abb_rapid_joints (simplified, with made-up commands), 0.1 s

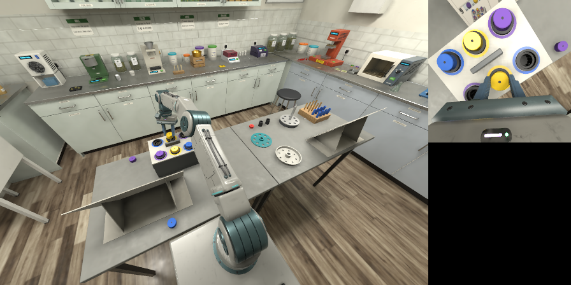R joints 3 65 25 40 -13 89 42, 713 86 1037, -22 12 -97, 50 86 -1, 40. Torso joints 609. Base. Camera -3 116 1623, 64 -30 -71, -42 -91 0
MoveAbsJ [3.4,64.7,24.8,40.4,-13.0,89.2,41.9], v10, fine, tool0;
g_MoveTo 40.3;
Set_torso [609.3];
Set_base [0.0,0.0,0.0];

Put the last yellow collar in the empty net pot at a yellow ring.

MoveAbsJ [3.4,64.8,24.8,40.5,-13.1,89.0,41.9], v10, fine, tool0;
g_MoveTo 34.0;
